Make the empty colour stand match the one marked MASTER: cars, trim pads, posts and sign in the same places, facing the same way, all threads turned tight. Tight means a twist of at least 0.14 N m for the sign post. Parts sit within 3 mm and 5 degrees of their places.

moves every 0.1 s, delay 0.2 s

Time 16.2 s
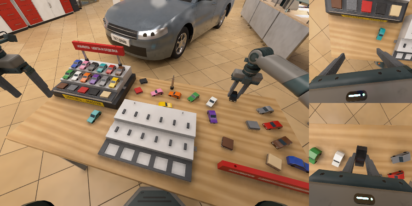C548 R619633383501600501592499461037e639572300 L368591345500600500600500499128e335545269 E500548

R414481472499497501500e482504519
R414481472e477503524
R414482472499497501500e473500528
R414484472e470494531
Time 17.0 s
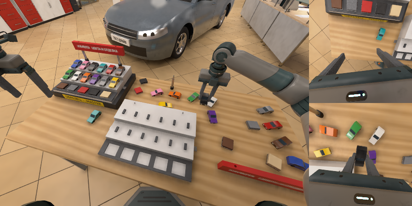C548 R566623367501600500594499466037e628571312 L368591345500600500600500499128e336545269 E500548

R414497472500497501500e445492537
R414498472e441489536
R415497472500498501500e436490534
R415497471500498501500e431495531
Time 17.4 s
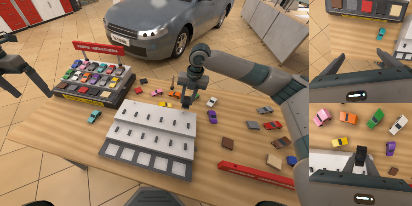C548 R538621359501600500595499469037e614568324 L368591345500600500600500499128e336545269 E500548

R416498472500497501500
R422502474
R431508477
R449514482500499501500
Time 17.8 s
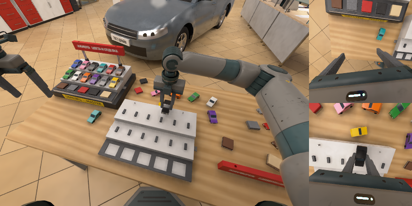C548 R511621351500600500596500471037e593565334 L369591345500600500600500499128e336545269 E500548

R467518488500499501500
R484515493
hold
hold
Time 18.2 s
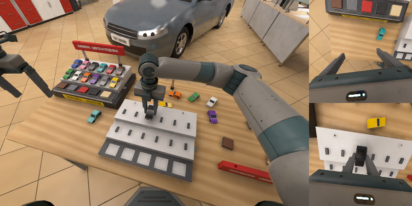C548 R493624345500600500596500473037e577568339 L369591345500600500600500499128e336545269 E500548

hold
hold
hold
R501500499
R501501500
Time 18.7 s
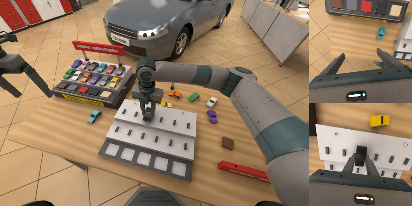C548 R491627345500600500596500473037e575570339 L369591345500600500600500499128e336545269 E500548

R501503500
R501505500
R501506499
R501507499
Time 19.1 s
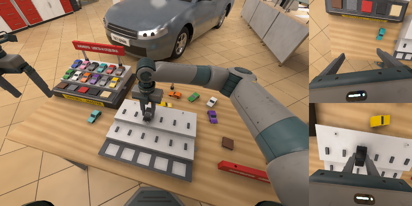C548 R491628345500600500596500473037e575570338 L369591345500600500600500499128e336545269 E500548

R501507499
hold
R501504500
hold
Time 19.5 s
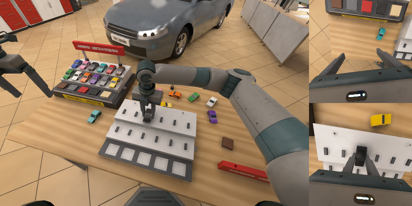C548 R491630345500600500596500473037e575571338 L369591345500600500600500499128e336545269 E500548

R501500500501500500515
hold
hold
hold
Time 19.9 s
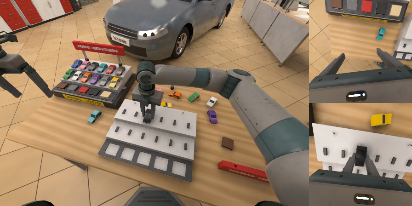C548 R491630345500600500596500473051e575572338 L369591345500600500600500499128e336545269 E500548

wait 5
R502499499
hold
hold
hold
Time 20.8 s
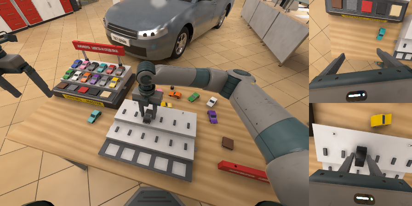C548 R491631345500600500596500473052e575572338 L369591345500600500600500499128e336545269 E500548

R501491499
R501481500
R503466501
R506457503500501500500e503463505
R516461509500504500500e513458503
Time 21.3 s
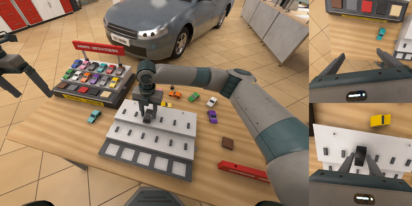C548 R491629345500600500596500473052e575571338 L369591345500600500600500499128e336545269 E500548

R528472517500507500518e525466499
R544489528499511500500e539484493
R556502536499514500500e545497489
R565511542500516500500
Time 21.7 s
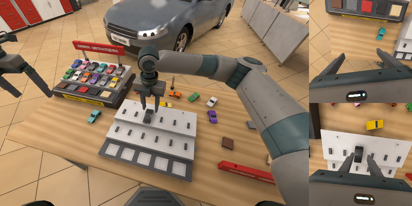C548 R495617347500600501595500470052e579560339 L369591345500600500600500499128e336545269 E500548

R570514545500517500500
R571516546500518500500
R571516546500518500500
R571518546501518500500
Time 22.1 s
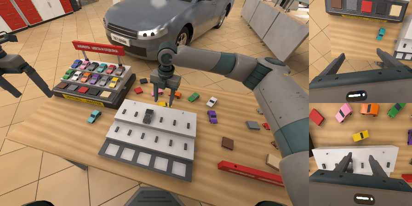C548 R513619360500600500589500455070e594560335 L369591345500600500600500499128e336545269 E500548

R571519546501518499500e533506483 L501499499
R572520546501518499500e526505486
R571520545501518499500e521505488
R567519543501517500500e516507490
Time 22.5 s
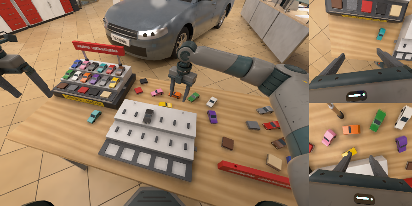C548 R535625374500600499579500438070e607562329 L369591345500600500600500499128e336545269 E500548

R561518539501515500500e511505493
R549514531501512500500e505504497
R536510522501509499500
R522506513
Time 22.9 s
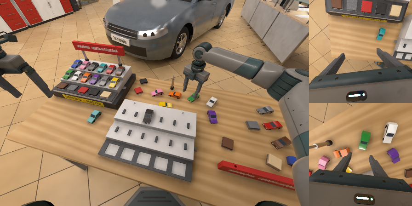C548 R556631388500600499566500425070e613564325 L368591345500600500600500499128e336546269 E500548

hold
hold
hold
hold
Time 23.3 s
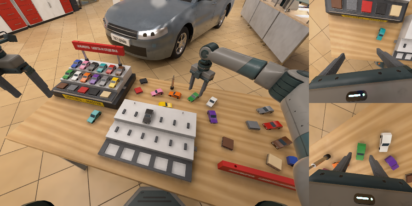C548 R566634394500600499560500420070e614564324 L368591345500600500600500499128e336545269 E500548

R501505499
R501512499
R501523499
R501530500
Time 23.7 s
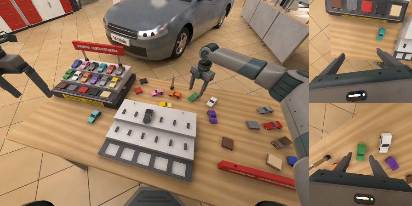C548 R566635394500600500560500420070e614565324 L368591345500600500600500499128e336545269 E500548

R501530500
R501525499
R501515499
hold
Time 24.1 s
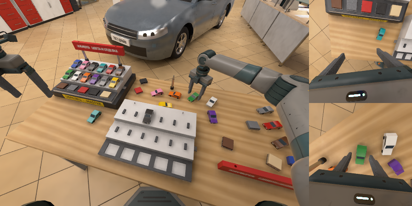C548 R566644394500600500560499420070e613569324 L368591345500600500600500499128e336545269 E500548

hold
R500500499
hold
hold
R501499499500499501460
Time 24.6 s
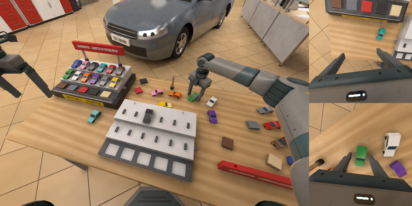C548 R566647394500600500560500420070e613571324 L368591345500600500600500499128e336545269 E500548

R501499499500499501460
R501499499500500500460
R501499499500500500463
hold
hold
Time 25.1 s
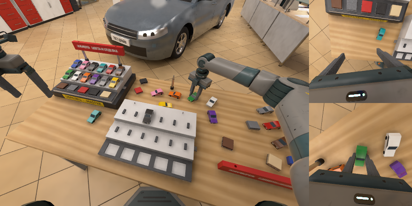C548 R566647394500600500560500420037e613571324 L368591345500600500600500499128e336545269 E500548

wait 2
R499490498
R494481495500499500500
R482469488501497500500
R467462480500494500500e495483506
R452459470500492500500e491480509
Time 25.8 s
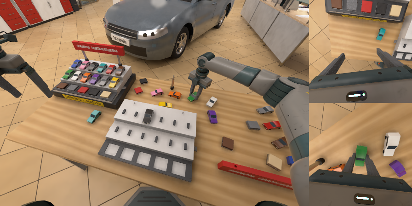C548 R565644394500600500560500420037e613570324 L368591345500600500600500499128e336545269 E500548

R440459464499490500500
R434461459499489500500
R430463458499488500500
R428467457499488500500
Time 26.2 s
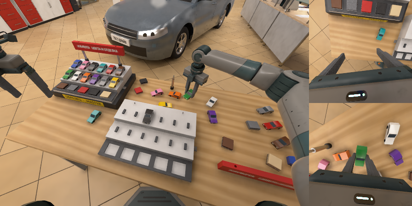C548 R552633387500600501566500425037e612565326 L368591345500600500600500499128e336545269 E500548

R427471456499488500500
R426477455500488501500e455490520
R425482454500488501500
R424487454500487501500
